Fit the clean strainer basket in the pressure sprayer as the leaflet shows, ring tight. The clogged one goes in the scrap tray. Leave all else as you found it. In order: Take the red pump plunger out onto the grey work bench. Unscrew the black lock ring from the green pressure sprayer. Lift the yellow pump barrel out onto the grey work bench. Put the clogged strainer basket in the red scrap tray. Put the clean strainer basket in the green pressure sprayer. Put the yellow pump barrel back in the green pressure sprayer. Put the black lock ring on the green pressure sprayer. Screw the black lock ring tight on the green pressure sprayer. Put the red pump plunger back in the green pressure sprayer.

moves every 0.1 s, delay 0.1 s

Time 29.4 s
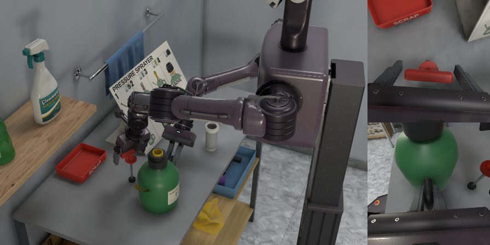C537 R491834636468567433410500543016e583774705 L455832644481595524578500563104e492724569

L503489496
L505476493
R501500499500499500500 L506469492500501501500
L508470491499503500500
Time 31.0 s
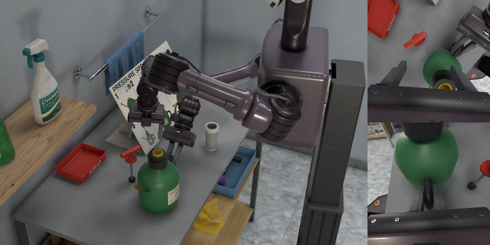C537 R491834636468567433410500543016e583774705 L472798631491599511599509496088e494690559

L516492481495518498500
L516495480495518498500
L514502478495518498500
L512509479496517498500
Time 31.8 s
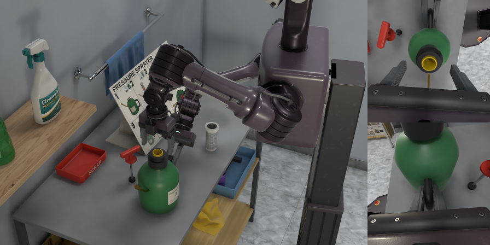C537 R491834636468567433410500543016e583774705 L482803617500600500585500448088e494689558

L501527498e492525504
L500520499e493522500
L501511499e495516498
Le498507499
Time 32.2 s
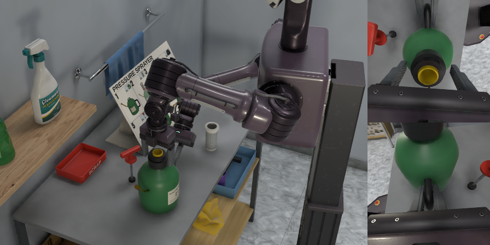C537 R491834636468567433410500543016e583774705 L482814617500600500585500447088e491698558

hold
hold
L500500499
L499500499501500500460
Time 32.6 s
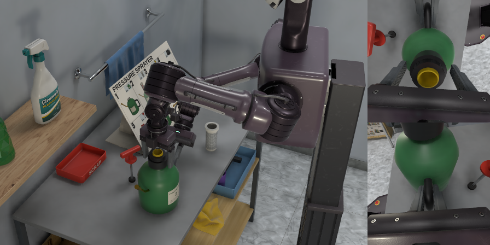C537 R491834636468567433410500543016e583774706 L482814617500600500585500448088e491699558

L500500499500500500460
L501500499500500500460
hold
L501499499500500500460
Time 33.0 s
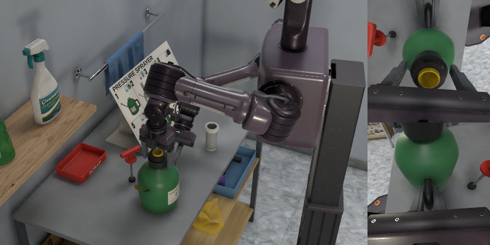C537 R491834636468567433410500543016e583774705 L482815617500600500585500448072e491699558

L501499499500500500460
L500499499500500500490
L500499499500500500490
L500499499500499500490
L500499499500493500500
L500499499500486500500
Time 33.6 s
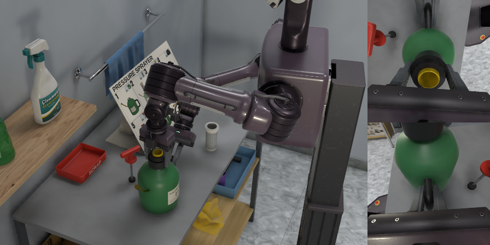C537 R491834636468567433410500543016e583774706 L482815617500600500585500448066e491699558

L499499499500478500500
L499499499500473501500
L499499500500468501500
L499499501500465500500
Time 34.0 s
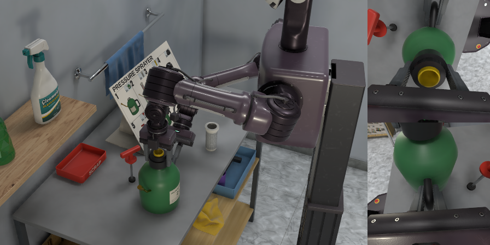C537 R491834637469567432409499541016e582774706 L482815616500600499596500474066e490702556

L498499501501465500490
L497499501501464501490
L498499501501466501490
L498499501501470501500
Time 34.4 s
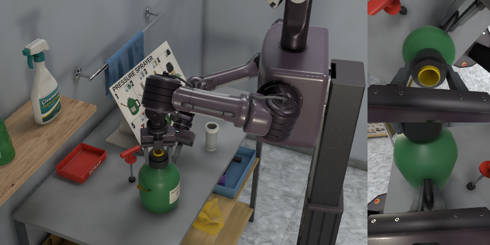C537 R491834636469567432409499542016e583774706 L482815616501600499598499520065e489706554

L498499502501482501500
L499499502501493501500
hold
hold
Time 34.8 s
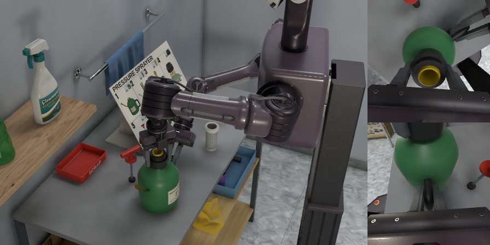C537 R491834636468567433410499543016e583774706 L482815616501600499591500541065e489708553

R502499498
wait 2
L500499500501491501500
L501499499501482501500
L501499499500476501500e499504497
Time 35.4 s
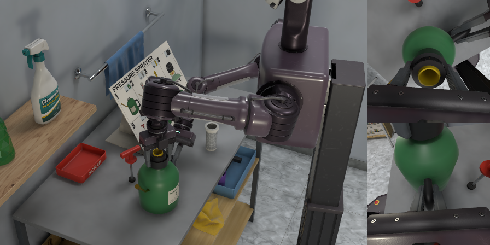C537 R491834636468567433410499543016e583774706 L483815616501600500585500552065e489709552

L501499500500472501500
L501499500500469501500
L501499501500467501500
L500499501500466501500
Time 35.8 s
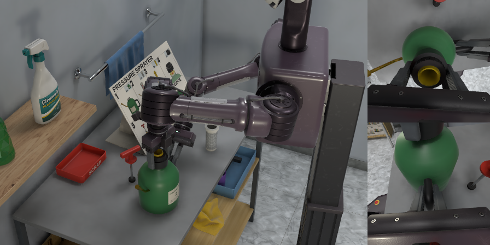C537 R491834636468567433409500542016e583774706 L483815617500600500554500584065e488712550

L500499500500466501500
L500499500500466501500
L500499500499465501500
L499499500499465500500e500505503
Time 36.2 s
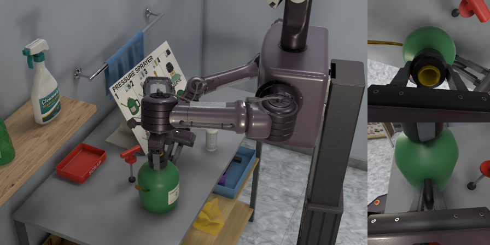C537 R491834636468567433409500542016e583774706 L483814617500600500505500600065e488717549

Re498501499 L499499500500466500500e500496505
L499499500499466500500
L499499500499466500500
Re499500500 L499499499500466500500e500500503
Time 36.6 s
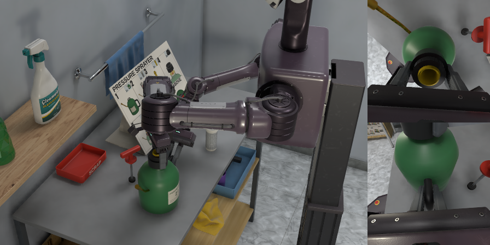C537 R491834636468567433410500543016e583774705 L483814618500600500455500589065e488717549

Re499500500 L499499499500466500500e500495505
L499499499499466500500
Re498500500 L499499499499466500500e500501503
L499499499499466500500e500497505
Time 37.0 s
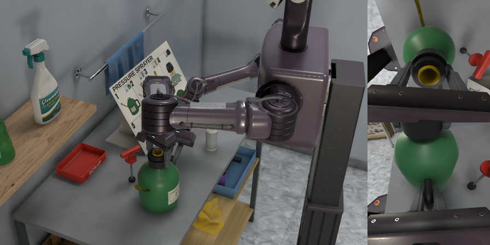C537 R491834636468567433410500543016e583774705 L483814618500600500417500556065e488717550

L499499499499466500500
Re497500500 L499499498500466500500e500500502
Re497499500 L499499498500466500500e500496503
L499499498500466500500
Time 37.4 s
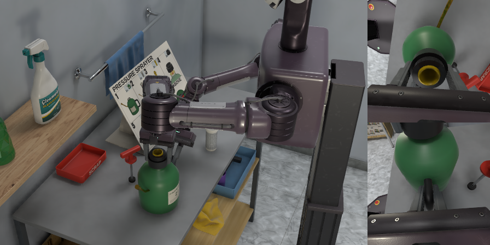C537 R491834636468567433410500543016e583774706 L482814618500600500400500508065e488716550

L499499498500465499500e500500501
Re497500500 L499499497500466499500e500497503
L499499497500466500500
L499499497500466499500e500500500
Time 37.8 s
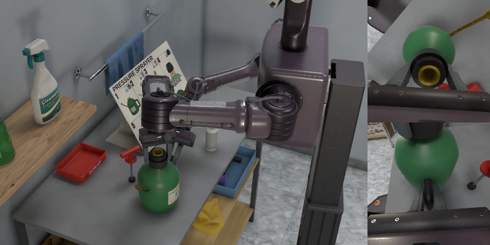C537 R491834636468567433410500543016e583774706 L482814618500600500410500457065e488716550

Re499502497 L500499497500466499500e500497502
L500499497500466500500
L500499497500466500500
L500498497500466500500
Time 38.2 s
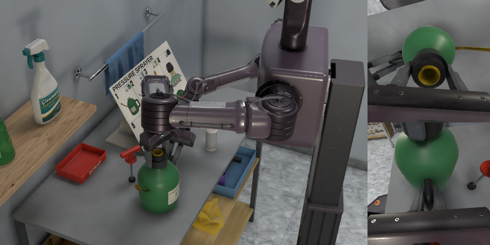C537 R491834636468567432409500542016e583774705 L481814618500600500443500418065e488718550

L501498497500469500517e500506499
L501499497500481500500
hold
L501499498
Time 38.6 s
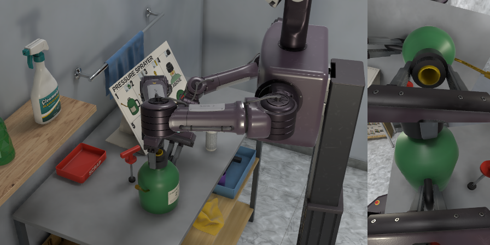C537 R491834636468567432409500543016e583774705 L481814617500600499470499405078e488719549

L501499499501500500500
hold
L502499499500504500500
L502499499500523500500
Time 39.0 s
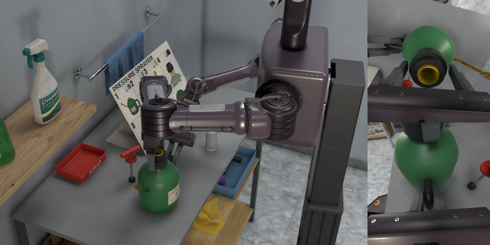C537 R491834636468567432409500543016e583774705 L481814617500600500467500405082e488719548

L501499499500543500500e499489504
L501499499500552500500
L501499499500554500500e501485508
L501499499500554500500
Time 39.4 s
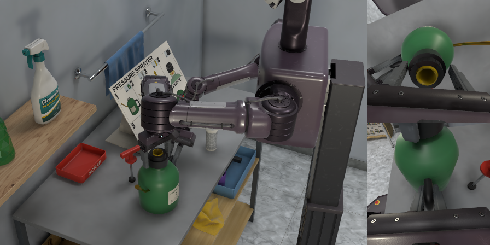C537 R491834636468567432409500543016e583774705 L481814617500600500412500452082e488713550

L501499499500554500500
L502499499500554500500e502485508
L502499498500554500500
L501499498500554500500
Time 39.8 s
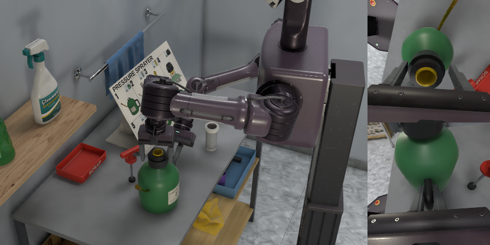C537 R491834636468567432409500543016e583774705 L481814617500600500406500533082e489707553

L500500499500554500500e504484511
L501499499500554500500
L501499499500553500500
L501499499501553500500
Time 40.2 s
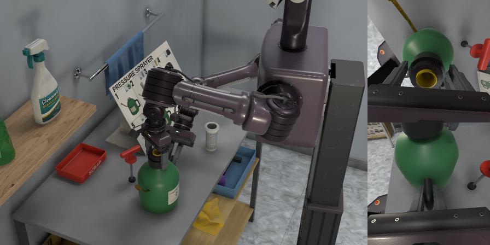C537 R491834636468567432409500543016e583774705 L481814617500600499461501592082e491700558

L501499498501554500500e502495504
L501499498500554500500e500501501
L501499499500554500500e499503500
L501499499501554500500e500501501
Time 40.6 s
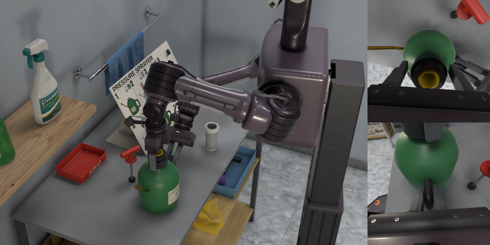C537 R491834636468567433409500543016e583774705 L481814617500600499542500591082e491698558

L501499499501553500500e500501500
L501499499500553501500e500501501
L501499499500554501500e500500501
L501500499500554500500e500501501
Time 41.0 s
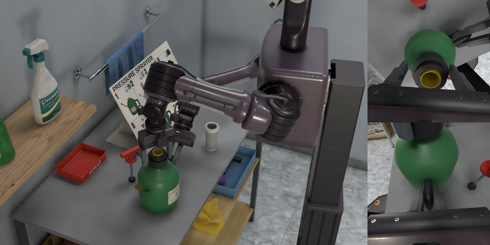C537 R491834636468567433410500543016e583774705 L481814617500600500595500530082e492698559

L501500498500554500500e500501502
L501499498500554500500e500501501
L501499499500554500500e499503500
L501499499500554500500e499504500
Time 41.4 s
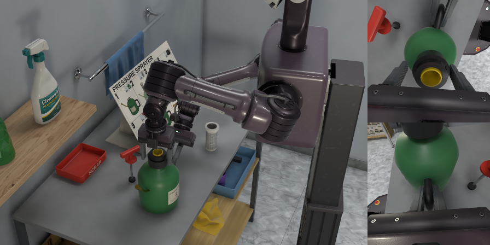C537 R491834636468567433410500543016e583774705 L481814617500600500586500450082e492698558

L501499499500553500500
L501499499500554500500
L501499499500550500500
L501500499500531500500
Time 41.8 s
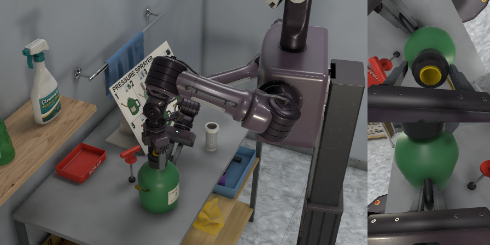C537 R491834636468567433410500543016e583774705 L481814617500600500523500403082e493694562

hold
L501499498
hold
hold
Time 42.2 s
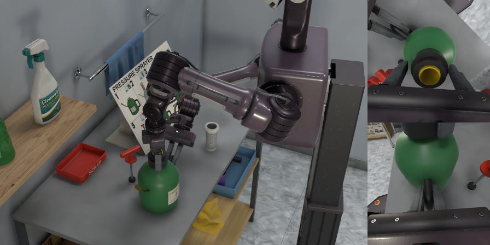C537 R491834636468567433410500543016e583774705 L481814617500600500515500401082e494693562

L503499499500500500500
L504499498500500500460
L504499498500500500460
L502499499500500500460
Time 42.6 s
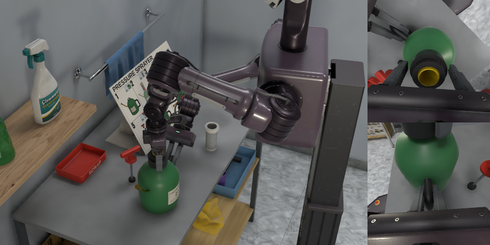C537 R491834636468567433410500543016e583774705 L482814617500600500515500401082e494693562

hold
L501499499500500500460
L501499498501500500490
L501499498500498500490
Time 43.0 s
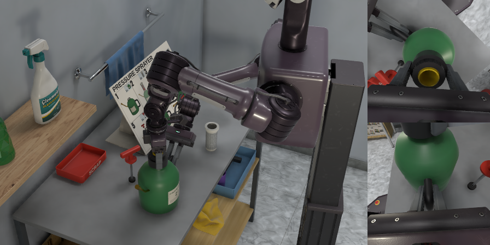C537 R491834636468567433410500543016e583774705 L482814617500600500514500401066e494693562

L501499498500485500490
L501499498501471500500
L501499498500460500500
L501499499500452500500
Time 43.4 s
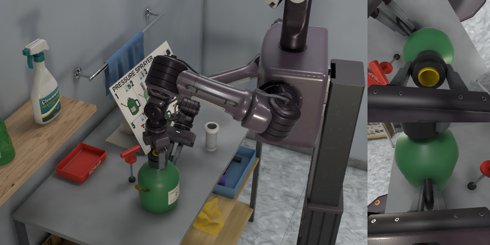C537 R491834636468567432409500543016e583774705 L482814617500600500551500414066e492696559

L501499499500449500500
L501499499500449500500
L501499499500449500500
L501499499500449500500
